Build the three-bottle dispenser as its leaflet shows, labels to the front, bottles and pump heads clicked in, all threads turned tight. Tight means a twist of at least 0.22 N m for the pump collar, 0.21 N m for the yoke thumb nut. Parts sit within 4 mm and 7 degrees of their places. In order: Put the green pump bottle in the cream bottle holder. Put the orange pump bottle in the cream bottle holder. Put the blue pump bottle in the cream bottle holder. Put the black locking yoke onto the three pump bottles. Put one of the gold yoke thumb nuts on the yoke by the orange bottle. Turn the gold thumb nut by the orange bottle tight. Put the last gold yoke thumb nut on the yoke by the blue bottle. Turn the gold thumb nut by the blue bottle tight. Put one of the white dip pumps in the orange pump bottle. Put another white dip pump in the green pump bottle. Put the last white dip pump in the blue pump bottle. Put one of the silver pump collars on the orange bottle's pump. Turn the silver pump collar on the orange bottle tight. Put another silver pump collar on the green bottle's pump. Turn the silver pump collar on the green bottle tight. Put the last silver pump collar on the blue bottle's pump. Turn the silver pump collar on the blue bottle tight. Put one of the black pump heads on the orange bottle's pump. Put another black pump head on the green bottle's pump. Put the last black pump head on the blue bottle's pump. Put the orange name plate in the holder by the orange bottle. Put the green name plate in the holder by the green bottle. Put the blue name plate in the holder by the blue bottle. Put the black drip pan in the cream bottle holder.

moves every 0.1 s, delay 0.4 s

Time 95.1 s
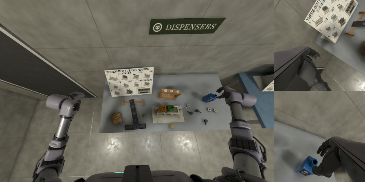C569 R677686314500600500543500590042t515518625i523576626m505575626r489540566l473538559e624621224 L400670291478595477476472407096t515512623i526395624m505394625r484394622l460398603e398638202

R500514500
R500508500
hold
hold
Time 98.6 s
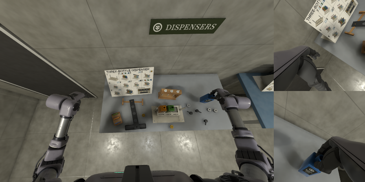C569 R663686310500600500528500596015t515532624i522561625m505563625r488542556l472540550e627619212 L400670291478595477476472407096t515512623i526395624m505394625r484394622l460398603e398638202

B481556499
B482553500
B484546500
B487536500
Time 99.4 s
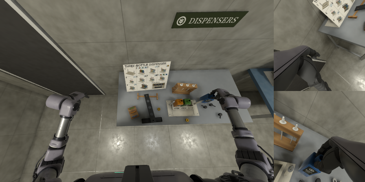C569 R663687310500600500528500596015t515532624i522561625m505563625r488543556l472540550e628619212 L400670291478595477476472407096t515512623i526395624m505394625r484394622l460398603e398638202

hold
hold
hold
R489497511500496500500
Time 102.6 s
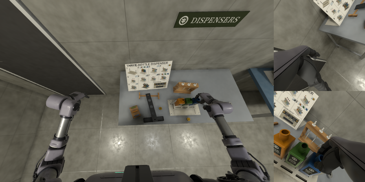C569 R636695304500600501496499600015t515532624i522561625m505563625r488543556l472540550e623625202 L400670291479595477476472407096t515512623i526395624m505394625r484394622l460398603e398638202

R500497499
hold
R500497500
hold
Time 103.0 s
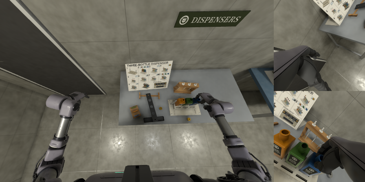C569 R636695304499600501497499600015t515532624i522561625m505563625r488543556l472540550e624624202 L400670291478595477476472407096t515512623i526395624m505394625r484394622l460398603e398638202

hold
R500500500
hold
hold
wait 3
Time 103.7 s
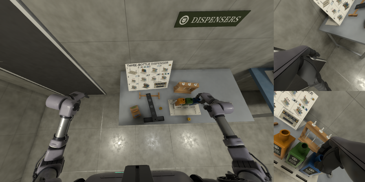C569 R636695304499600501497498600015t515532624i522561625m505564625r488543556l472540550e624624202 L400670291478595477476472407096t515512623i526395624m505394625r484394622l460398603e398638202

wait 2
R500500500t504529488i499485494m500485493
Rt501509498i500496499m500495499
Rt500499500i500501500m500501500
hold
Rm500501500
Rt500500499i500500499m500501500
Rt500498500i500503500m500503500
Rt500493500i501507500m500507500r500499503l500499503
Rt500490500i501509500m500509499r500499505l501498505
Rt501490500i500505500m500505499r500499505l501497506
Rt501495500m500501500r500499506l500499505
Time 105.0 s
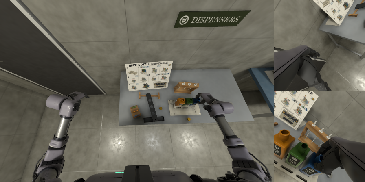C569 R636695304499600501497499600020t515530624i522564625m505566626r488543556l472540550e624624202 L400670291478595477476472407096t515512623i526395624m505394625r484394622l460398603e398638202

Rt500501500m500498500r500499505l500500504
R500498500r500499504
R500491500m500498500
R501485500l500500501
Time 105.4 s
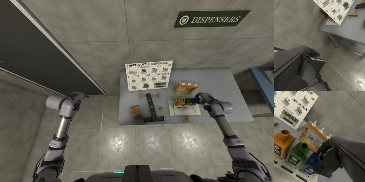C569 R636695304499600501497499600035t515522624i523571625m505573625r488542559l473538554e624624202 L400670291478595477476472407096t515512623i526395624m505394625r484394622l460398603e398638202

R502482500
R500484500
R500490500
hold
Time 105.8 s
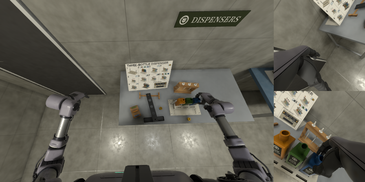C569 R636693303499600501497499600035t515521624i523572625m505572625r489540565l473538559e625623202 L400670291478595477476472407096t515512623i526395624m505394625r484394622l460398603e398638202

hold
hold
hold
Rt500496501i500506501m500495497
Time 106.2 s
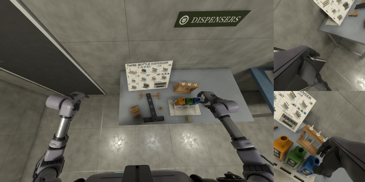C569 R637687304500600501497499600035t515522624i523572625m505571625r489540566l473538559e629617201 L400670291478595477476472407096t515512623i526395624m505394625r484394622l460398603e398638202

Rt500486502i502517502m500483486
Rt500474501i502526501m500473466
Rt500472498i502526498m500480462
Rt501480497m500491467
Rm500498485
Rt500496499m500498493
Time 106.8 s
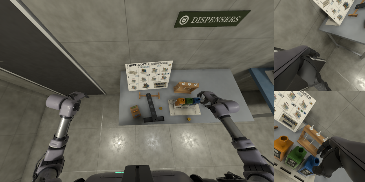C569 R637687303499600501497499600039t515517625i523579627m505564620r489540566l473538559e630616201 L400670291478595477476472407096t515512623i526395624m505394625r484394622l460398603e398638202

Rm500500496
hold
R497500500500499500500t500502500i500499500
R487501499500494500500t500505501i500495500
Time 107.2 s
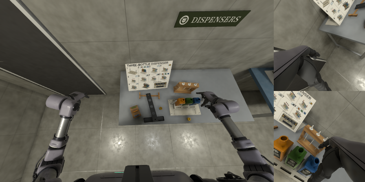C569 R637687303499600501497499600069t515489623i526602625m505544578r489540566l473538559e630616201 L400670291478595477476472407096t515512623i526395624m505394625r484394622l460398603e398638202

R475502498500488500500t500508501i499492500
R460503497500481501500t500510501i500493499
R449504497500476501500t500511500
R445505497499474501500t500511496i500495497
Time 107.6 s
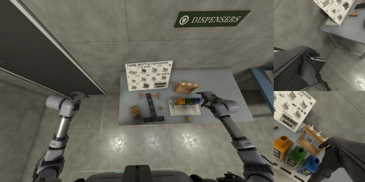C569 R637687303499600501497499600070t515488623i526603625m505544574r489540566l473538559e629617201 L400670291478595477476472407096t515512623i526395624m505394625r484394622l460398603e398638202

R443506497499473501500t500511491i500493493
R443507497499473501500t500505493
R444510497499473501500t500504493i500496493
R443512497499472501500t500501499i500499499
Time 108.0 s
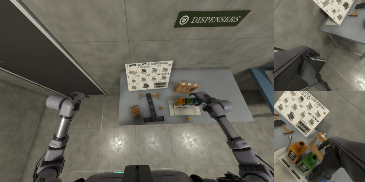C569 R621688302499600501471498596053t515500624i525591626m505544574r489540566l473538559e626621200 L400670291478595477476472407096t515512623i526395624m505394625r484394622l460398603e398638202

R444514497499473500500t500509499i499491499m500500498r500500499l500500499
R445517497499474500500t500501498i500499498m500499500r500500501l500499500
R446520497499475500500t500504499i500496499m500499500r500500501l500500499
R448522497499475500500t500509498i499492498m500500498r500500498l500500498
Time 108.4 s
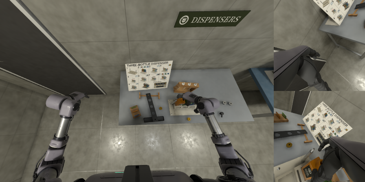C569 R596691301498600499436499577039t515510616i524583618m505544574r489540566l473538559e613634204 L400670291478595477476472407096t515512623i526395624m505394625r484394622l460398603e398638202

R448524497499475500500t500498499i500502498m500501500r500500501l500500501
R448526498499475500500t500501500i500500499r500500499l500500501
R451526498499477500500t501504499i500496498m500500498r500501498l500501498
R453528497499478500500t500496500i500503499m500500501r500500501l500500501
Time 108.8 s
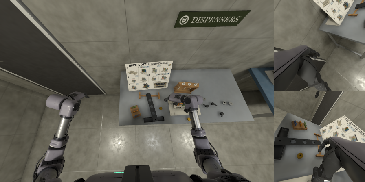C569 R573699299499600498411500546032t515514614i524579616m505543574r489540566l473537559e591647212 L400670291478595477476472407096t515512623i526395624m505394625r484394622l460398603e398638202

R460527497499481500500r500500501l500500501
R475524498500488499500
R490519500500495499500
R499511499
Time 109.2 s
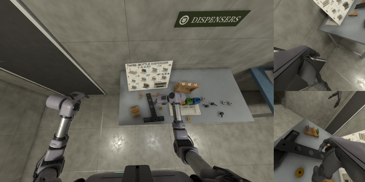C569 R551710298499600496401500511027t516518614i523576615m505544573r489540565l473538559e566652222 L400670291478595477476472407096t515512623i526395624m505394625r484394622l460398603e398638202

hold
hold
hold
R500505501
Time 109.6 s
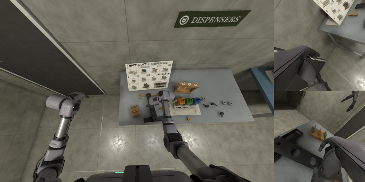C569 R539720297501600495400501492035t515513613i524581614m505544574r489540566l473538560e555650229 L400670291478595477476472407096t515512623i526395624m505394625r484394622l460398603e398638202

R500510501
R500512501
R500512500
R500512500
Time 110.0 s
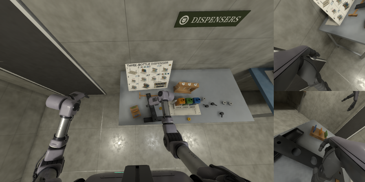C569 R539721297501600495400501492035t515512613i524581614m505544574r489540566l473538560e555650229 L400670291478595477476472407096t515512623i526395624m505394625r484394622l460398603e398638202

R500510500t500501498i500498498
R500506501t500504495i500495496
Rt500504495i500495496
R500500500t500504497i500496498
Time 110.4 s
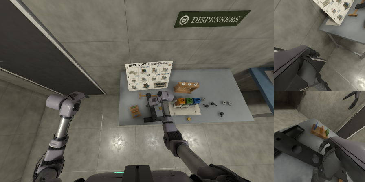C569 R539726297501600495400500492035t515512613i524581614m505544574r489540566l473538560e555650231 L400670291478595477476472407096t515512623i526395624m505394625r484394622l460398603e398638202

Rt500499500i500501500
Rt500503500i500498499m500500499l500500499
Rt501507500i500494498m500500497r500500497l500500497
Rt501511499i499490497
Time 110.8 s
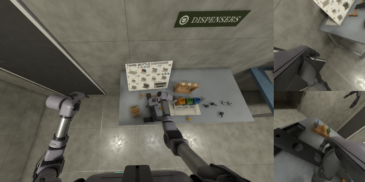C569 R539728298501600495400500492030t515515609i524577611m505544574r489540566l473538560e555649232 L400670291478595477476472407096t515512623i526395624m505394625r484394622l460398603e398638202

R500498500m500500497r500500497
R500489500t501511497i499489496m500500497r500500497l500500498
R500478500m500500497l500500498
R500465500t501511497m500500497r500500497l500500498
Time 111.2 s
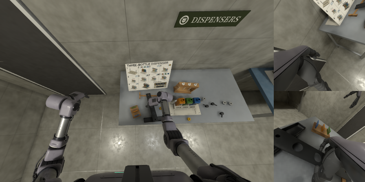C569 R539728298501600495400501493028t515517609i524576610m505544573r489540565l473538558e555649232 L400670291478595477476472407096t515512623i526395624m505394625r484394622l460398603e398638202

R502455500500501501500i499489497m500500497r500501497l500500498
R512448501500507501500
R524448502500514500500m500500497r500501497l500501498
R539454502500522500500
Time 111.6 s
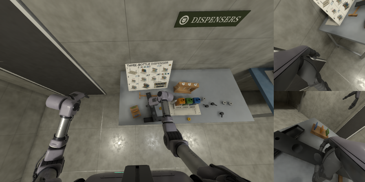C569 R539724298501600496400501493026t515518609i523575610m505544569r489540561l473538555e555650230 L400670291478595477476472407096t515512623i526395624m505394625r484394622l460398603e398638202

R549463503500529500500
R557468503500533500500m500501498r500501499l500501498
R558473504501534500500
R560476504501536500500
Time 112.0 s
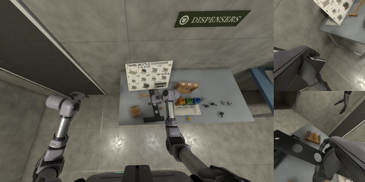C569 R544702298500600497400500503026t514519609i523575610m505544566r488541558l473538553e560652223 L400670291478595477476472407096t515512623i526395624m505394625r484394622l460398603e398638202

R560480504501536500500
R561485504501536500500
R563490504501537500500
R564495504501538499500
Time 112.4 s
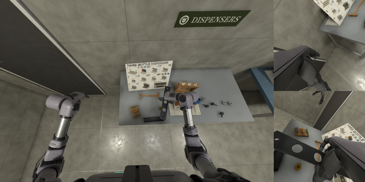C569 R566688299499600497412501547026t514519609i523575610m505545563r488542556l472539551e587648212 L400670291479595477476472407096t515512623i526395624m505394625r484394622l460398603e398637202

R564499504501538498500
R562504504501537498500
R558508504501535499500
R538514502500523499500
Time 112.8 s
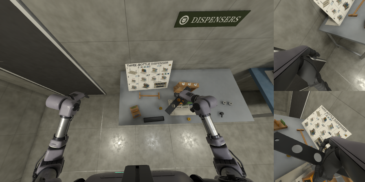C569 R592681301498600499448500586026t514519609i523575610m505545563r488543556l472539551e614633201 L400670291479595477476472407096t515512623i526395624m505394625r484394622l460398603e398637202

R519517501500511498500
R507513500500504498500t503510497l500501500
hold
R501501500
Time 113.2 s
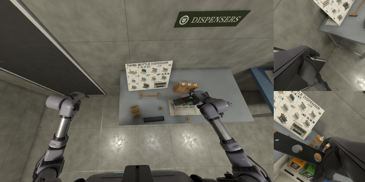C569 R618682303499600500500500600026t514519609i523575610m505545563r488543556l472539551e623624198 L400670291479595477476472407096t515512623i526395624m505394625r484394622l460398603e398638202

hold
hold
R500504500500501502500
R500509500501502504500
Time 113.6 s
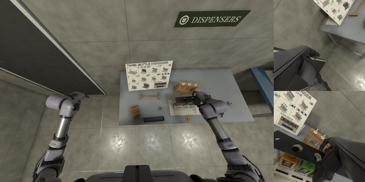C569 R623687303500600500510500600027t515519608i523575610m505545563r488543556l472540551e620627198 L400670291478595477476472407096t515512623i526395624m505394625r484394622l460398603e398638202

R500512500501502505500
R499510500500501504500
R500506501500501502500
R500502500
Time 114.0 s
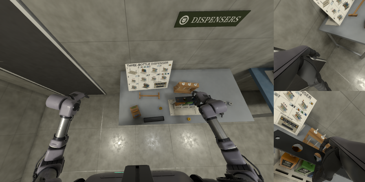C569 R623688303499600500510500599027t515518608i523575610m505545563r488543556l472540551e620628198 L400670291478595477476472407096t515512623i526395624m505394625r484394622l460398603e398638202

hold
hold
hold
R500502500
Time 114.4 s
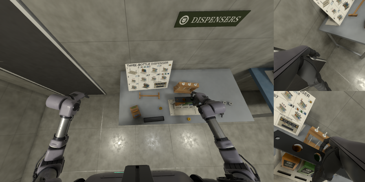C569 R623692303494600501513500599027t515518608i523575610m505545563r488543556l472540551e618630198 L400670291478595477476472407096t515512623i526395624m505394625r484394622l460398603e398638202

R500504500
R500506501
R500506501
R500505500
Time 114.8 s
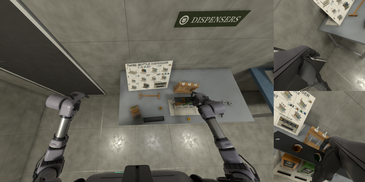C569 R623692303494600501513500599027t515518608i523575610m505545563r488543556l472540551e618630198 L400670291478595477476472407096t515512623i526395624m505394625r484394622l460398603e398638202

R500505500
R500505500
R500506500
R500506500
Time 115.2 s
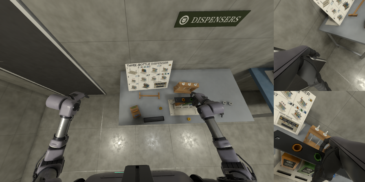C569 R623694303494600501513500599027t515518608i523575610m505545563r488543556l472540551e616631199 L400670291478595477476472407096t515512623i526395624m505394625r484394622l460398603e398638202

R500505500
R500505500
R500506500
R500504500
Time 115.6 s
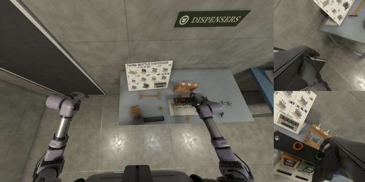C569 R623697303494600501513500599027t515518608i523575610m505545563r488543556l472540551e615633199 L400670291478595477476472407096t515512623i526395624m505394625r484394622l460398603e398638202

R500499499
hold
hold
hold
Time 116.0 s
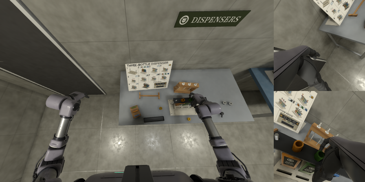C569 R623699304494600501513500599027t515518608i523575609m505545563r488543556l472540551e613634200 L400670291478595477476472407096t515512623i526395624m505394625r484394622l460398603e398638202

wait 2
Rt501507499i499493498
Rt500502500i500498500
Rt500499500i500501500
hold
Rt500499500i500501500
Ri500501500
Rt500496502i500504503
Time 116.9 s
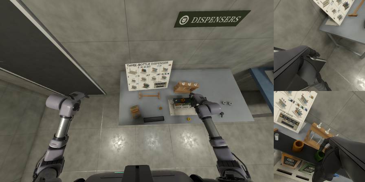C569 R623699303494600501513500599028t515517608i523575610m505545563r488543556l472540551e613634199 L400670291478595477476472407096t515512623i526395624m505394625r484394622l460398603e398638202

Rt500494505i500506506m500499504r500499504l500499503
Rt500496504i500504504m500500506r500498506l500499504
Rt501499503i500501502m500500506r500497507l500499504
R500498500i500499500m500500506r500499505l500499505
R500489500m500499505r500500504
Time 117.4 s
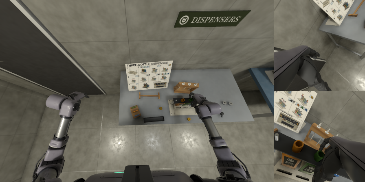C569 R623699303494600501513500599031t515515609i524578611m505545563r488543556l472540551e613634199 L400670291478595477476472407096t515512623i526395624m505394625r484394622l460398603e398638202

R500483500m500499504l500499504
R500488500r500500502l500499502
R500497500m500500501
hold
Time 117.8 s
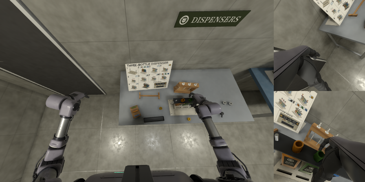C569 R623698303494600501513500599037t515512613i524582615m505544570r489540563l473539556e613634199 L400670291478595477476472407096t515512623i526395624m505394625r484394622l460398603e398638202

hold
hold
Rt500497504i500504505m500500507
Rt499490509i501512510m500508528
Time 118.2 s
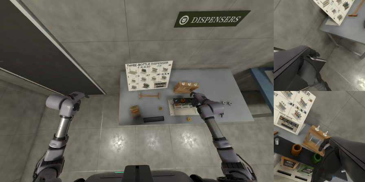C569 R623694303494600501513500599035t516512613i524581615m505543574r489540566l473538559e616631199 L400670291478595477476472407096t515512623i526395624m505394625r484394622l460398603e398638202

Rt499481509i501516509m500535546
Rt500481505i502517504m500558541
Rt501488502i501509501m500547522
Ri501505499m500528503
Rt500497500i500502500m500513500
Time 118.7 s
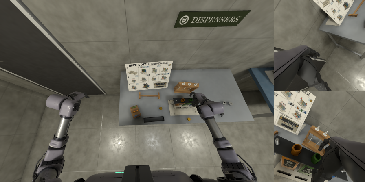C569 R623694303494600501513500599042t515508618i524587621m505543584r489540566l473538559e616631199 L400670291478595477476472407096t515512623i526395624m505394625r484394622l460398603e398638202

hold
hold
R488495497500495500500
R475491495500489500500
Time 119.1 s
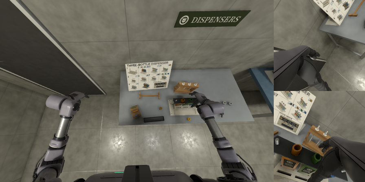C569 R623694303494600501513500599096t515489623i526604625m505598625r489540566l473538559e616631199 L400670291478595477476472407096t515512623i526395624m505394625r484394622l460398603e398638202

R461488492500484499500
R451487490500481499500
R446488488500478499500
R445491488500478498500t500504501i499495501m500498500
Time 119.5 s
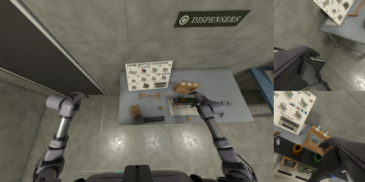C569 R621693303494600501510500599096t515488623i526605624m505606625r489540566l473538559e617631198 L400670291478595477476472407096t515512623i526395624m505394625r484394622l460398603e398638202

R443496488500477499500t500507502i499491501m500495500
R443503488500477499500t500510502i499489501m500492500
R444511488500477499500t500511501i499490500m500490500
R446520489500478499500t500510500i499490500m500489500
